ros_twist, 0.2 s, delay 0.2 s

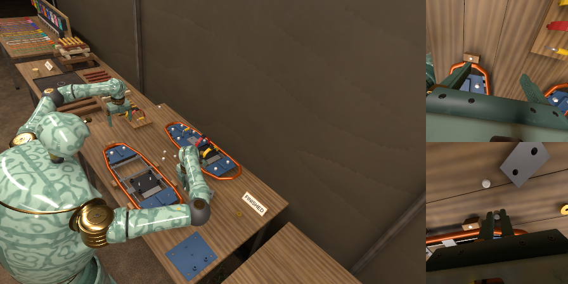R 559 -190 864, 0 0 -100, -13 -99 0, 15. L 572 339 952, 0 0 -100, 99 -13 0, 102. Base. Camera -77 -744 1829, 64 45 -62, 65 -75 12

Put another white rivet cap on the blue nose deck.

right_twist: {linear: {x: -0.178, y: 0.039, z: 0.046}, angular: {x: 0.00, y: 0.00, z: 0.00}}
right_gripper: {position: 0.000}
left_twist: {linear: {x: 0.000, y: 0.000, z: 0.000}, angular: {x: 0.00, y: 0.00, z: 0.00}}
left_gripper: {position: 0.102}
cmd_vel: {linear: {x: 0.000, y: 0.000}, angular: {z: 0.00}}
